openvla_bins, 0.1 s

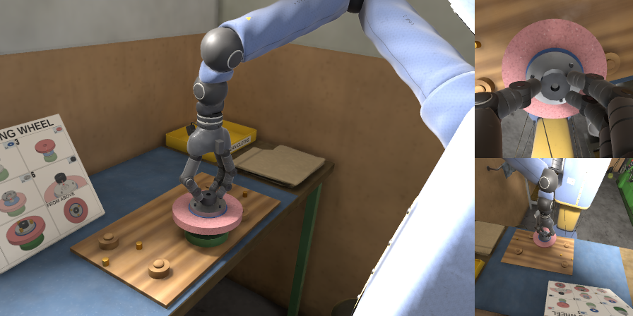R -74 83 978, -6 90 42, 79 -22 58, 33, tips 0 -28 175, 15 27 177, -15 27 178. Base. Camera 632, 7 -91 -42

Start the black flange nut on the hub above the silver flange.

128 128 128 126 161 143 30 128 128 128 128 128 128 128 128 128 128 128 128
